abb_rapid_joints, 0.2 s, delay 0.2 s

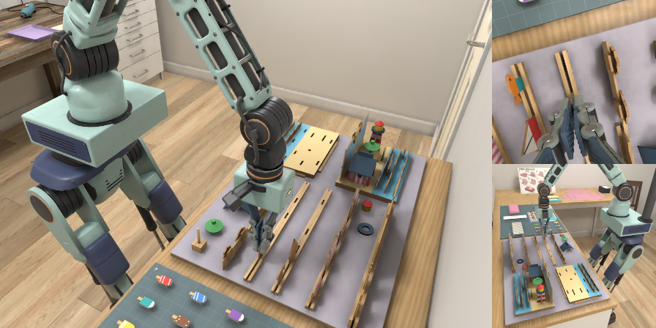R joints 16 38 9 107 -10 35 -92, 503 -78 65, 0 0 -100, -100 0 0, 2. Torso joints 374. Base. Camera 718 -564 662, -37 71 -60, 88 47 1
MoveAbsJ [16.5,38.3,9.0,106.9,-9.7,35.3,-91.6], vmax, fine, tool0;
g_MoveTo 2.2;
Set_torso [374.1];
Set_base [0.0,0.0,0.0];

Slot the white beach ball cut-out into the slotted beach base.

MoveAbsJ [15.5,35.0,9.7,107.7,-9.2,37.8,-90.4], vmax, fine, tool0;
g_MoveTo 0.0;
